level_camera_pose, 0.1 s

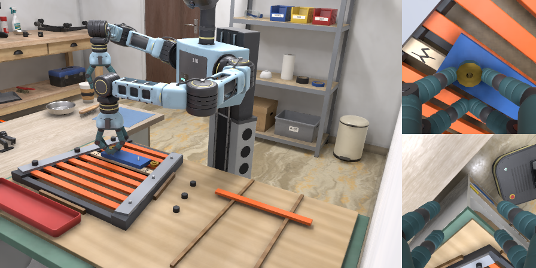R -392 390 1453, 0 100 0, 97 0 25, 60, tips 19 -38 131, 19 38 131, -19 37 131, -19 -38 131. L -276 515 1095, 1 100 0, 100 -1 6, 21, tips 18 19 130, 19 -18 131, -19 -6 126, -19 5 126. Base. Camera 587, 2 38 93, 100 -4 0
R402597613500600500597500525060t500500500i500500500m500500500r500500500 L431629524501600500600499506021t500500500i500500500m500500500r500500500 B500500500

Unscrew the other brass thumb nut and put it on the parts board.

Ri500500501 L433628525500600499585500553006t500474488i500537478m500521487r500479487
